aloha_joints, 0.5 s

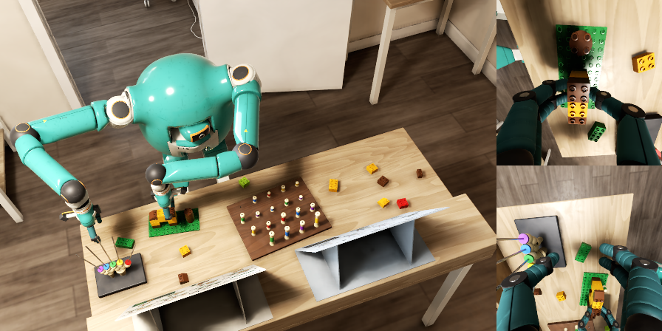R joints 77 103 -50 113 102 -86 -147, 428 -400 914, 0 0 -100, -100 -1 0, 60, tips 0 -39 145, 12 38 146, -12 38 147. L joints 109 12 -71 87 -97 93 88, 382 -150 845, -2 0 -100, 99 -14 -2, 25, tips 0 20 144, 12 -22 146, -12 -22 146. Torso joints 401. Base. Camera 1414 -35 2362, -60 11 -79, 26 96 -6
[1.904, 0.216, -1.238, 1.514, -1.685, 1.628, 1.544, 0.20, 0.000, 0.020, 0.144, 0.012, -0.022, 0.146, -0.012, -0.022, 0.146, 1.345, 1.793, -0.879, 1.979, 1.781, -1.494, -2.562, 0.47, 0.000, -0.039, 0.145, 0.012, 0.038, 0.146, -0.012, 0.038, 0.147, 0.401, 0.000, 0.000, 0.000]

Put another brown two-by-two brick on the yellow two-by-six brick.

[1.886, 0.209, -1.256, 1.505, -1.702, 1.610, 1.538, 0.08, 0.000, -0.007, 0.130, 0.012, 0.001, 0.137, -0.012, 0.001, 0.137, 1.346, 1.791, -0.879, 1.975, 1.781, -1.495, -2.564, 0.48, 0.000, -0.040, 0.145, 0.012, 0.038, 0.146, -0.012, 0.038, 0.146, 0.401, 0.000, 0.000, 0.000]
